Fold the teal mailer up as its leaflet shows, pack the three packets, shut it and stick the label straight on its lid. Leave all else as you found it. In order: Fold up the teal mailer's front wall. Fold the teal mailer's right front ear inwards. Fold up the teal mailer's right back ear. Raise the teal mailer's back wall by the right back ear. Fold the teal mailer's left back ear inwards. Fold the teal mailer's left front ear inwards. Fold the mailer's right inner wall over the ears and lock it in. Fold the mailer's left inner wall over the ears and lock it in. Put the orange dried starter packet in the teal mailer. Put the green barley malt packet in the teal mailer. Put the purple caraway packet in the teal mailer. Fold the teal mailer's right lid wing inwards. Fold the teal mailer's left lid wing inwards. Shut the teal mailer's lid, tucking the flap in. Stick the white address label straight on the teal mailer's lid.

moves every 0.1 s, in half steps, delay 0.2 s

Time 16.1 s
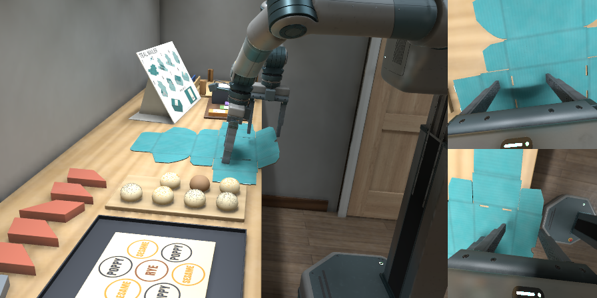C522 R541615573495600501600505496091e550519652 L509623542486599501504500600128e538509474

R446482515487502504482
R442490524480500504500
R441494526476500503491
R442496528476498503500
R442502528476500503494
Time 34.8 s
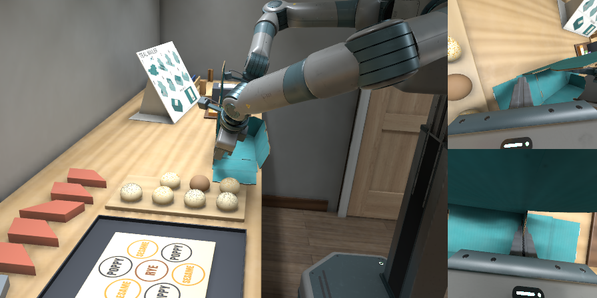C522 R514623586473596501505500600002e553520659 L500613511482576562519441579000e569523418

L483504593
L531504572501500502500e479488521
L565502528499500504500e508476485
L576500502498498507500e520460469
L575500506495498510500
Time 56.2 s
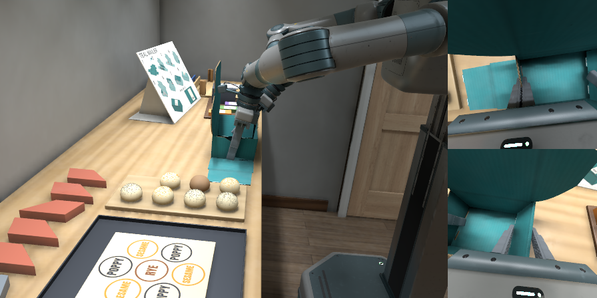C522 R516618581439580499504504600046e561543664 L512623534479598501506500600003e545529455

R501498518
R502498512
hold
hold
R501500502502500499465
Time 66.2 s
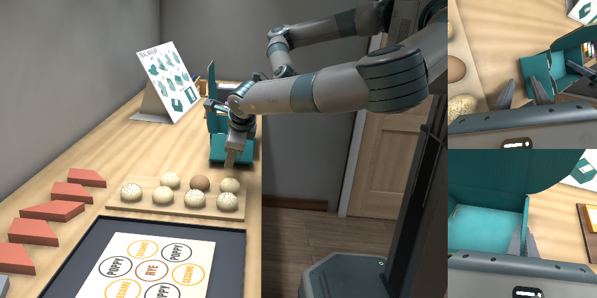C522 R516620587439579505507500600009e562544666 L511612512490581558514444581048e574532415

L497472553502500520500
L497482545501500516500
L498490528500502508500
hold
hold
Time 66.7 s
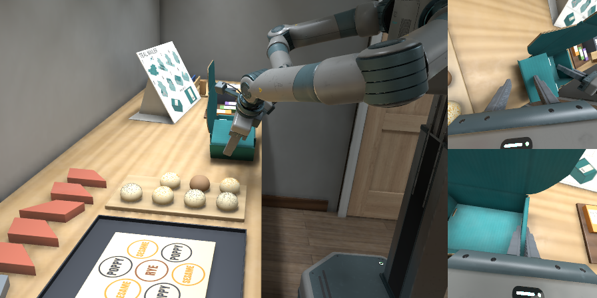C522 R516620587439579505507499600009e562544666 L511605520479578558521445581062e573529415

hold
L497500539500500508500
L494496577500500515500
L497494606500500521500
L497494606498500521497
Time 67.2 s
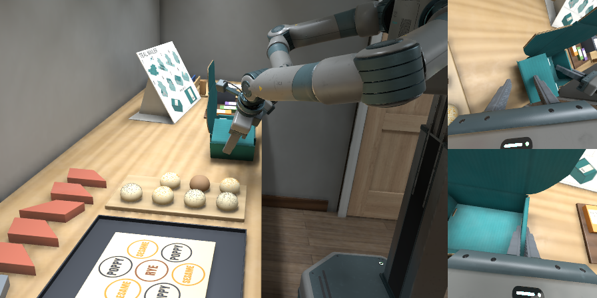C522 R516620587439579505507499600009e562544666 L511605523478578559523445580062e573529416

L499504580488494522500
L500516546475488522500
L502528520467482521500
L500536506464478519494e464534559
L502544501464476519500e464538566
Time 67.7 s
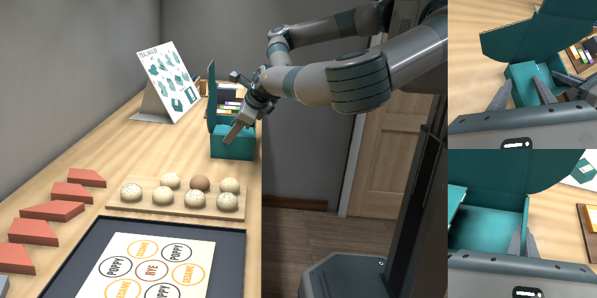C522 R516620587439579505507499600009e562544666 L511606540463578551528457586059e564536426

L505554503464478519496
L506552498465476517500
L508550498467476514496
L506540494470478511500
L508534493476482510500
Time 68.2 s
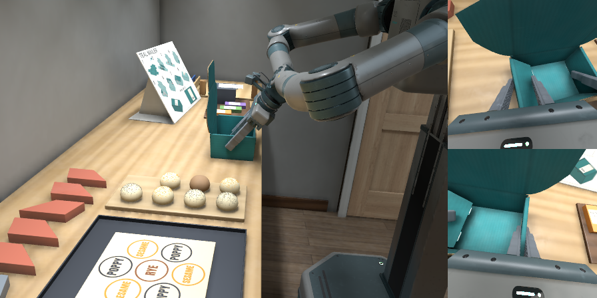C522 R516620587439579505507499600009e562544666 L512613540446581524518483597050e557544441

L504522486485488505500
L502512479492494502490
L499504477496498499489
L500500481498500499497
L500498487
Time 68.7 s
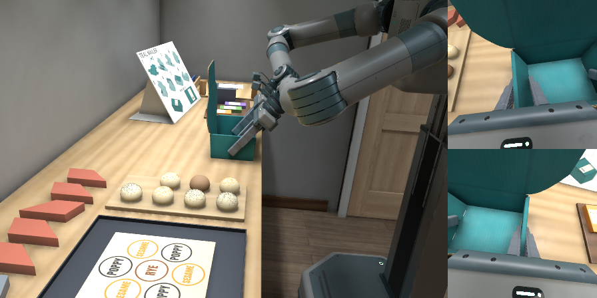C522 R516620587439579505507500600009e562544665 L513619538438578504506500600035e553551452

hold
hold
L498500492500500500466
hold
hold
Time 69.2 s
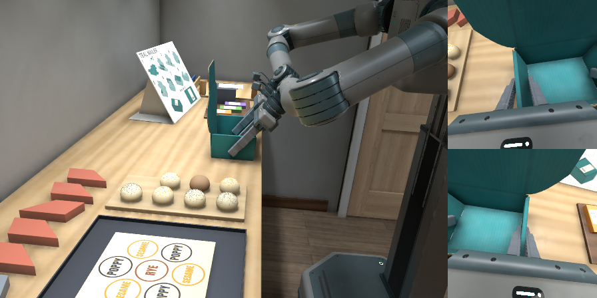C522 R516620587439579504506500600009e562544666 L513618537438579505507499600026e554550450

R502534501
L499504504
L499512504e498500507
L499522504
L499532504
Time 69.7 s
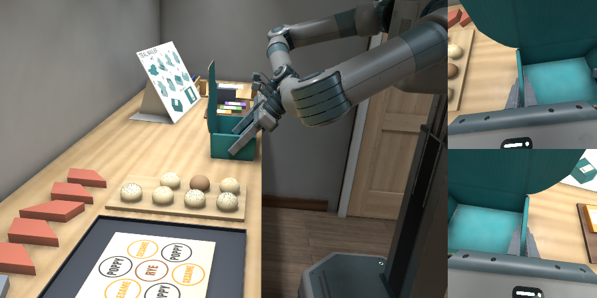C522 R516620587439579504507500600009e562544665 L513618535438579504506500600009e554550449

L499540504
L499542504
hold
L499542504
hold
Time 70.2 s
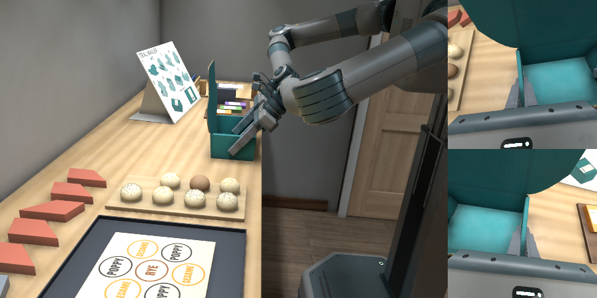C522 R516620587439579504507500600009e562544665 L513618535438578504506500600009e554550450

hold
R504516499500500500519
R508496498 L499538504499500498519
R496502501500500500500 L496502501500500500500
hold
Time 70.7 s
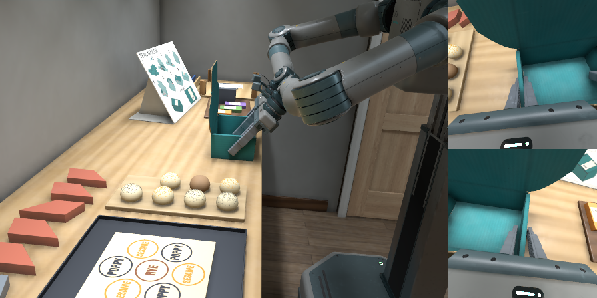C522 R517622587440580505507499600027e562545665 L513619535438578504506500600009e554550449

hold
hold
hold
hold
R504500501
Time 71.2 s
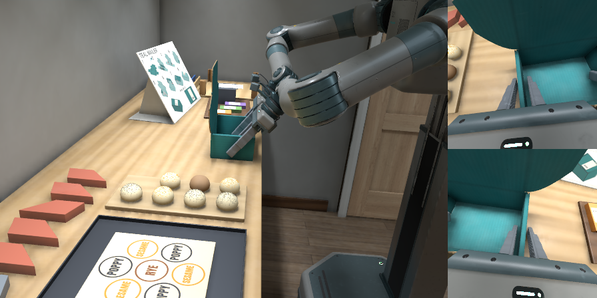C522 R516622588440580504507500600028e562544666 L512619535438579504506500600028e554550449

R508494500
R525472499 L504498499
R545444497 L508492500
R565414495 L523474499
R577396497 L539452498
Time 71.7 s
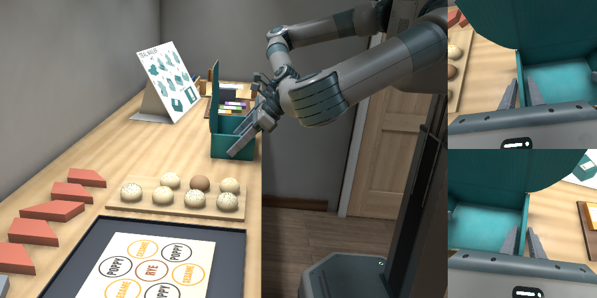C522 R519619588440580505507499600028e562544666 L512619535438578504506500600028e554550449

R559390522499506498500 L558430497e491472497
R530400551497514497507 L567414494499500498500e488464495
R487428579491536492500 L564408484503502491500e494448475
R455458598486560488533 L554412471508504479500
R439480607483576484500 L520432444511506469500
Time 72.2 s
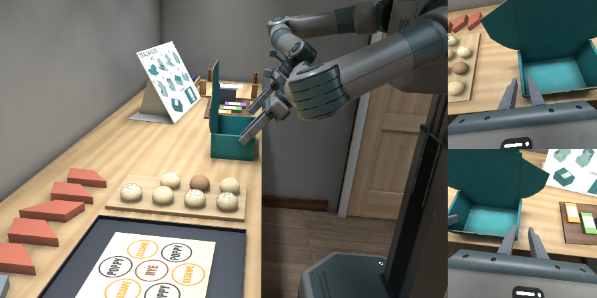C522 R530599592441580506511501599035e562535670 L522606534439579504507500600028e553546448

R435490610482580482532 L489454418514508464500
R440494612482582482500 L465472400517510461500
R443496616482582482522 L459476402518510463500
R446496617480582483500 L469480432513506475500
R447498619480582483500 L486488467
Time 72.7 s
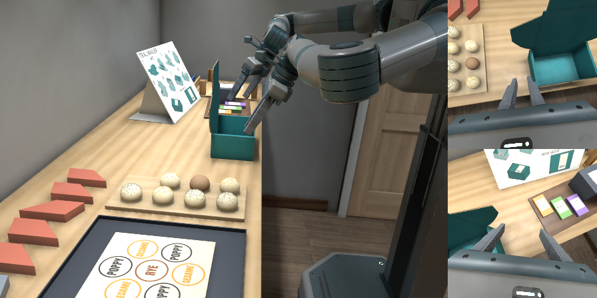C522 R518595613457588522558508581097e568529680 L524595522456589513510491599028e561532429

R447502619480580483500 L496496493503500495500
R450512616482580482500
R459542592483576484500
R471574563486568488500
R487592531491546492500
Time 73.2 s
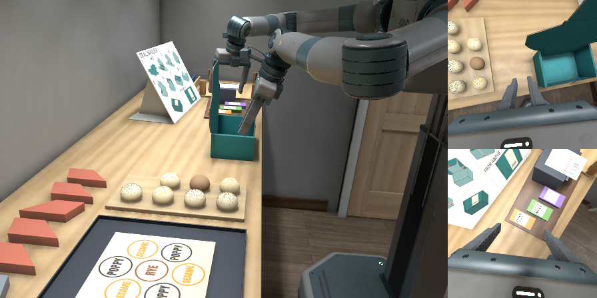C522 R505596640489596525597504526117e572528685 L519593513468593519511483598028e568527419

R496586514
R501558502
hold
hold
R502500499
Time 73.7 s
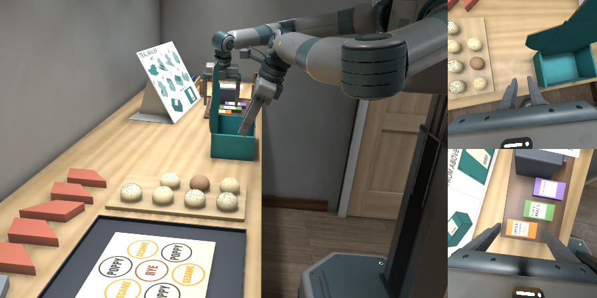C522 R502612646500598521600500500117e571536682 L519593513468593519511484598028e568527419

hold
L502498499
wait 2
R504498501 L503496497
hold
R504498501
L504498499
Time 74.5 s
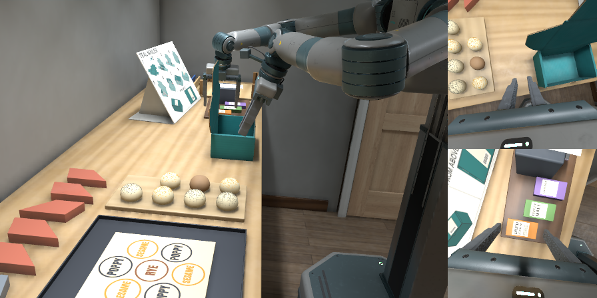C522 R502612646500598522600500500117e571537682 L519593513468593519511484598028e568527419

Le498496501
hold
hold
R499514498498502501497 L502498501
R499530498
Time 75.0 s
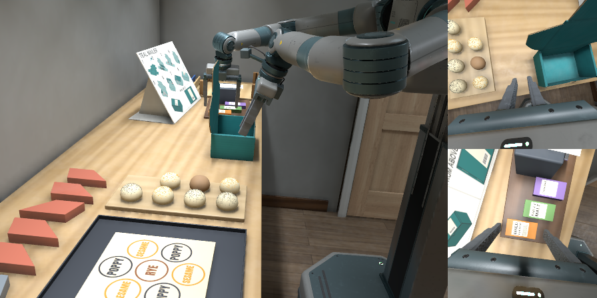C522 R503612647500598522600500500117e571537682 L519593513468593519511484598028e568527419

R499544498498502501497
R500544500
R502530499500500500497
hold
hold
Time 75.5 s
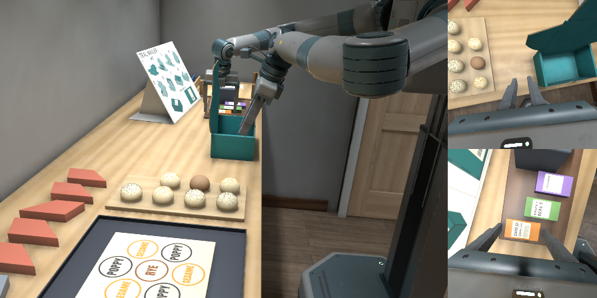C522 R502619646500598521600500499108e571540681 L519593513468593519511484598028e568527419

R502498499500500500497
hold
R502498499500500500497
hold
R502498499500500500497
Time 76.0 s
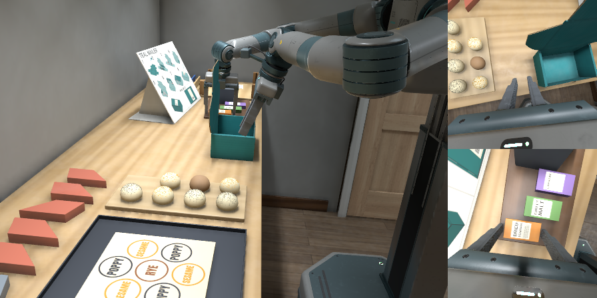C522 R502621646500598521600500499102e571541680 L519593513468593519511484598028e568527419

hold
R502498501500500500497
hold
R502498501500500500497
R502498499
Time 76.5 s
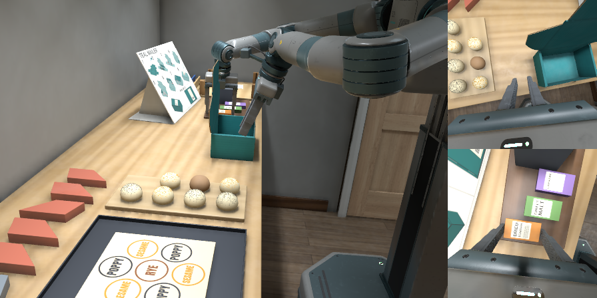C522 R502621646500598521600500499096e571541680 L519593513468593519511484598028e568527419

R502498499500500500497
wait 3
R502470499
R502438499500498500500
R502400499501492502500
R506380494500480500500
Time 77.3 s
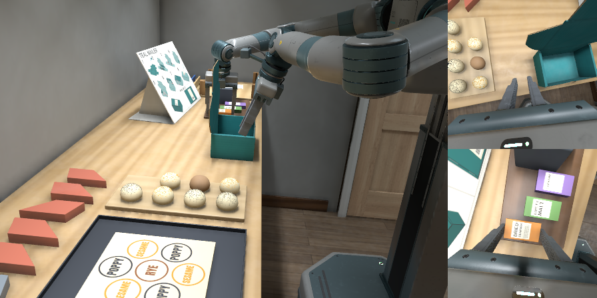C522 R502618646500598521600500499094e571540680 L519593513468593519511484598028e568527419

R520380464500458500500
R535398431500436500500
R552436396500422500500
R562468376500418500500
R568490366499416498500
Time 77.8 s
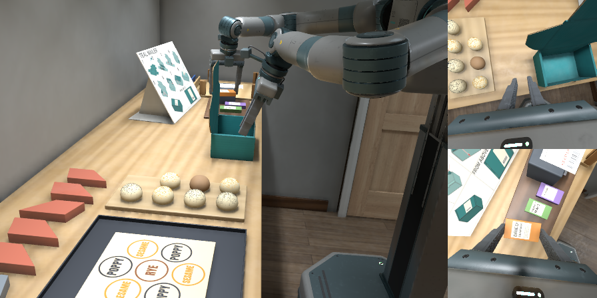C522 R506596639494598520596501527094e572530684 L520593513468593519511484598028e568527419

R567498362499416498500
R557500359499416498500e462502451
R543500355500416500500e453500437
R515498351500416500500e444496421
R488498351500418500500
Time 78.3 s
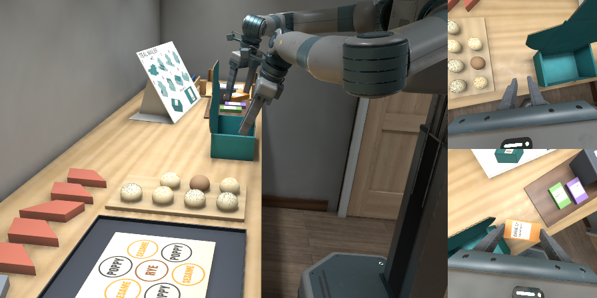C522 R517594613484598514567500574094e567529679 L519593513468593519511484598028e568527419

R467498351499424498500
R457498354499436498500
R455498359498458501500
R456502369
R464520402
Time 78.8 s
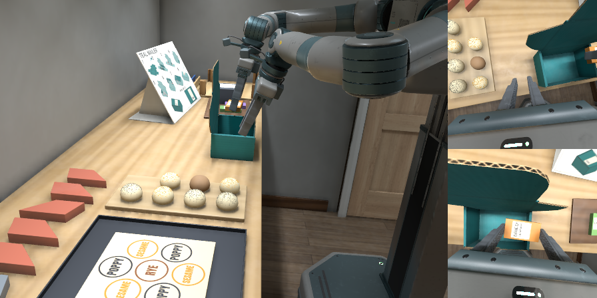C522 R513594578480598503511499599094e555528659 L519593513468593519511484598028e568527419

R474538441
R486536475
hold
R501506502
hold
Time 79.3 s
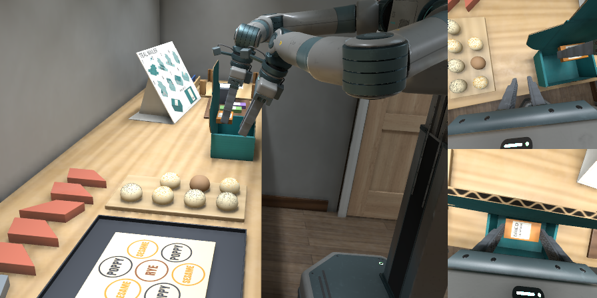C522 R507599561479598501506500600094e548530641 L519593512468593519511483598028e568527419

hold
hold
R503538503
R504576505500502500500
R506602505
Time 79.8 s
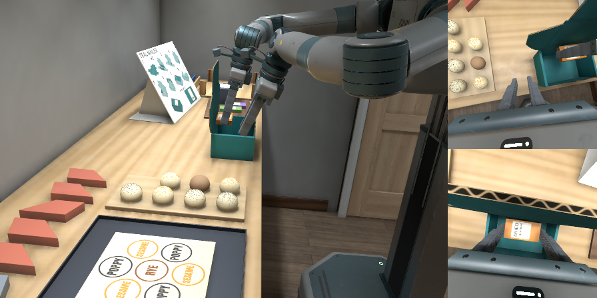C522 R507600561479598501506500600094e548531641 L519593512468593519511483598028e568527419

R503598503
R502582501
R502560501
R502534501
R502514501500502500510
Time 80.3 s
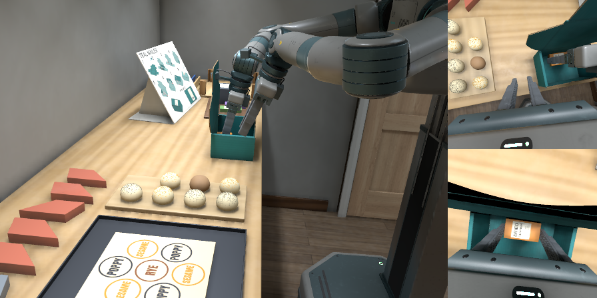C522 R507619562479598501507500600094e550541640 L519593512468593519511483598028e568527419

hold
hold
hold
hold
hold
hold
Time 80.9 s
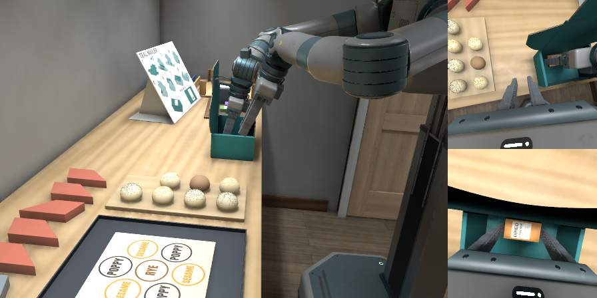C522 R507623562479598502508500600104e551544639 L519593512468593519511483598028e568527419

hold
R501496504
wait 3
R502464501
R502426501
R503384503
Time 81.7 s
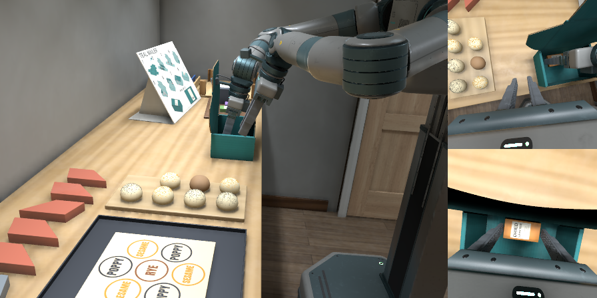C522 R507622562479598502508500600104e551543639 L519593512468593519511483598028e568527419

R508366512
R520376546
R537404585500502500500
R551446625500516500500
R560476647500532500503
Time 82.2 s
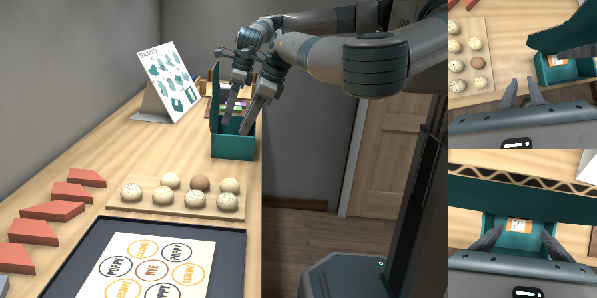C522 R508601564479598502507500600104e549531644 L519593512468593519511483598028e568527419

R563494657499552498500
R559500660499568498504
R541500661499578498500
R519500664501582498505
R497502666501584498500
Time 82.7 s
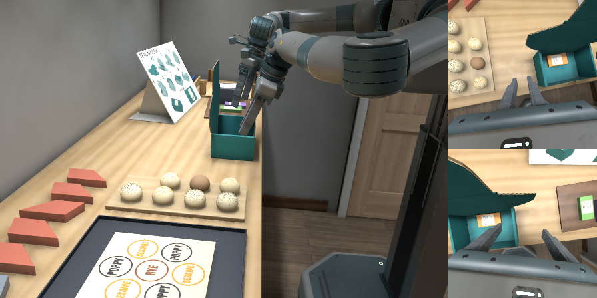C522 R520594597480598507538501592111e560528670 L520593513468593519511483598028e568527419

R484502666502584499500
R478500666502582499500
R476498666502582499500
R473498665500582500500
R473506659501580502503
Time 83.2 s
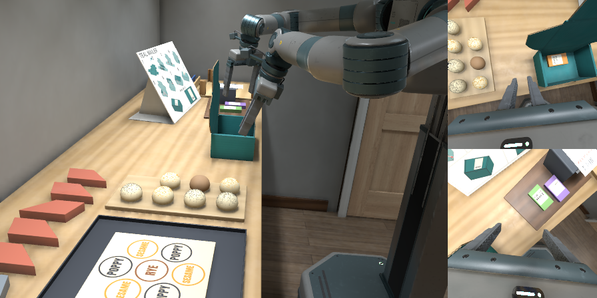C522 R519594632489598517585500553116e575527688 L519593513468593519511483598028e568527419

R480540632501570502500
R484574597502558501500
R492592555502536499500
R497588524
R499560504
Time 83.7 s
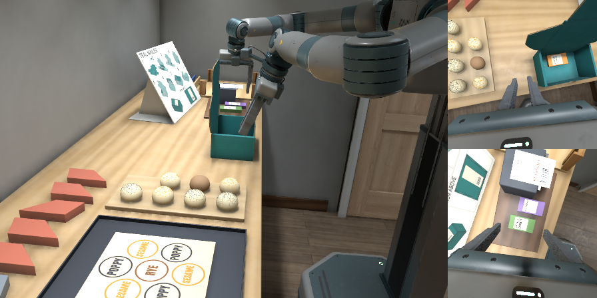C522 R514602661500598520600500502119e584529696 L520592513468593519511484598028e568527419

R502528499501500502500
hold
R504500499
hold
hold
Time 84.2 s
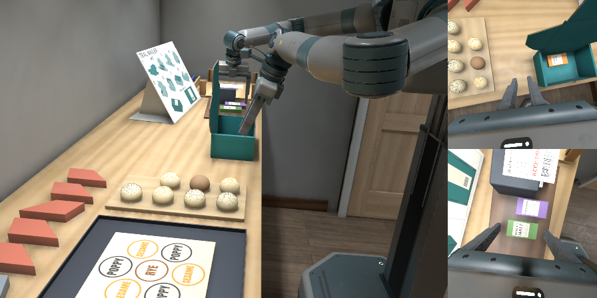C522 R513612663501598521600500498119e584534695 L520593513468593519511484598028e568527419

hold
hold
R501498496
hold
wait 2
R501514498500500500497
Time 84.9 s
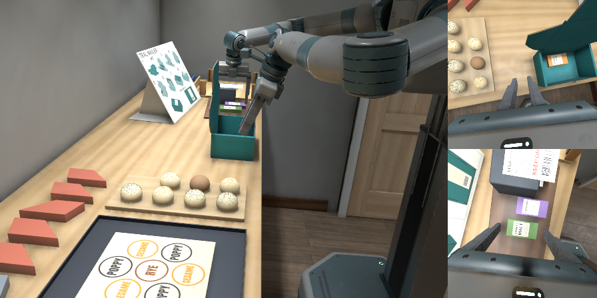C522 R514612663500598521600500498119e584534695 L519593513468593519511484598028e568527419

R503530495
R503544495500500500497
R503544495
R503532497500500500497
hold
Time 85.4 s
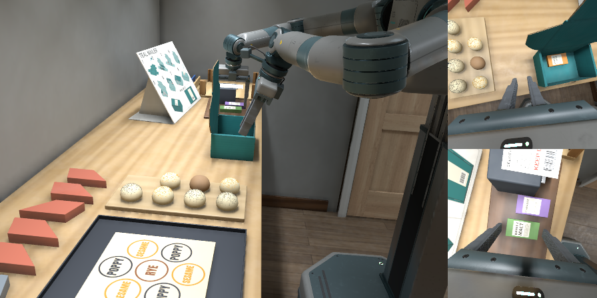C522 R513616662501598521600500498113e584536694 L520593513468593519511484598028e568527419

R500502500501500502500
R502498499501500502497
hold
R502498499500500500497
hold
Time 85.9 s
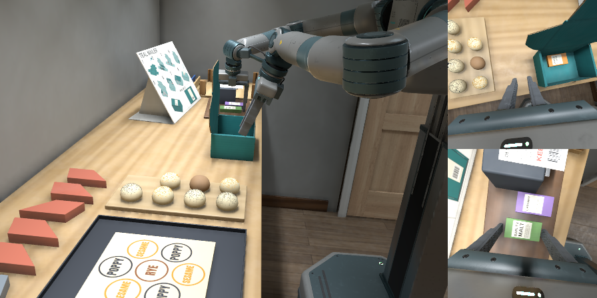C522 R513621662500598521600500498107e584538693 L519593513468593519511484598028e568527419

R502498499500500500497
hold
R502496501500500500497
hold
R502498499500500500497
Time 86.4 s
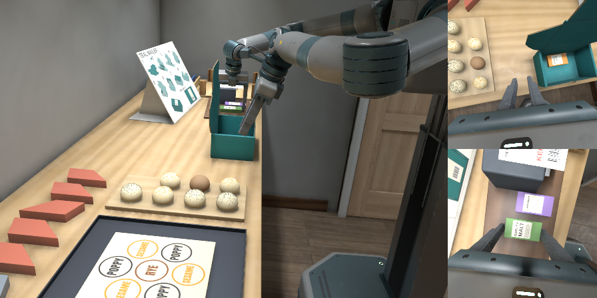C522 R513621662500598521600500498101e584538693 L519593513468593519511484598028e568527419

R502498499
R502498499500500500497
hold
R502498499
hold
hold
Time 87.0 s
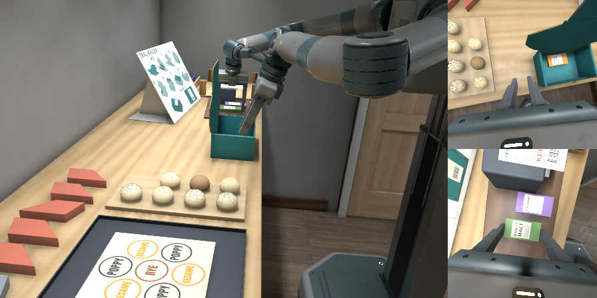C522 R513621662500598521600500498094e584538693 L519593513468593519511484598028e568527419

R502468499
R502432499
R503390495500492500500
R505370484500480500500
R513380446500456500500
R519406404500436500500
R528446366502422499500
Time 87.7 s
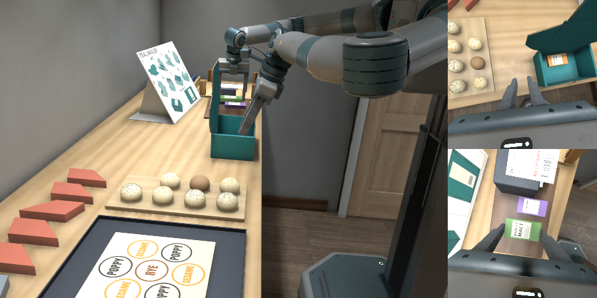C522 R513609661500598521600500500094e584532696 L519593513468593519511484598028e568527419

R530474346502418499500
R532492338500416500500
R531498336499416498500e439502437
R532500333499416498500
R531498334499416498500
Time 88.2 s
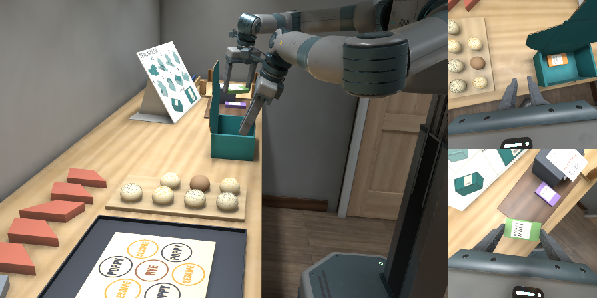C522 R518594634488598518584500554094e577528690 L519593513468593519511484598028e568527419

R522498334500416500500
R516498334500418500500
R507498333498424501500
R503498334498436499500
R501498339498458499500
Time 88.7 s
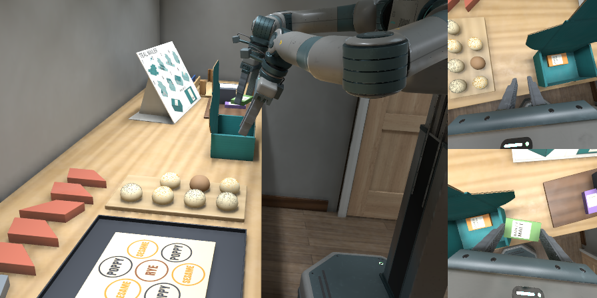C522 R523594598480598509536499593094e563528673 L519593513468593519511484598028e568527419

R500502349
R496520384
R494540426
R496538468
hold
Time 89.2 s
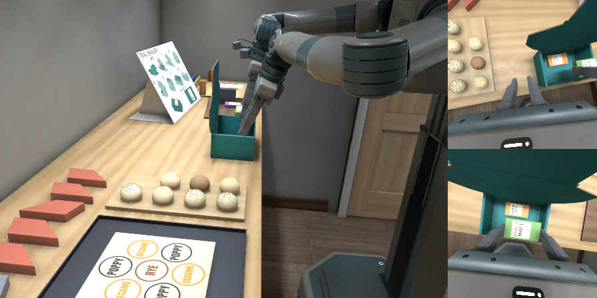C522 R522595565480598502507500600094e550530648 L519593512468593519511483598028e568527419

R500504500
hold
hold
R504538501
R505576503
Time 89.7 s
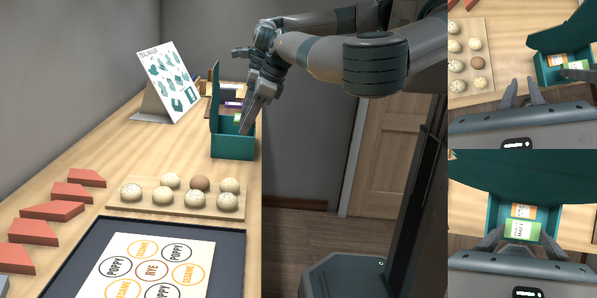C522 R521600561479598501507500600094e549533643 L519593513468593519511484598028e568527419

R507602502
R503598503
R502580501
R503560503501500502500
R502534501
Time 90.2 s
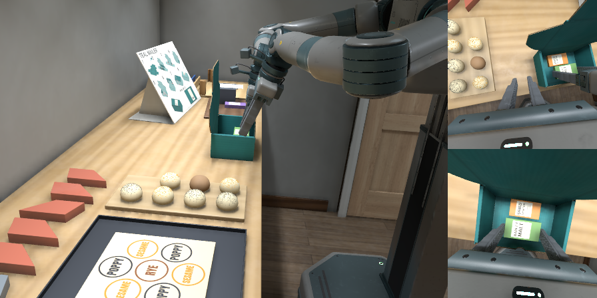C522 R522614560480598501507500600094e551541643 L519593513468593519511483598028e568527419

R502516501500500500510
R502502501
hold
hold
hold
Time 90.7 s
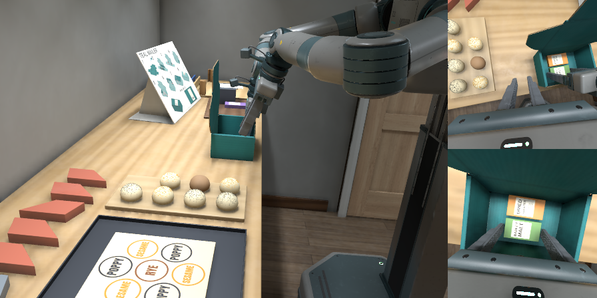C522 R522623560479598502507500600104e553546642 L520593512468593519511483598028e568527419

hold
hold
hold
R501498504
R502498506
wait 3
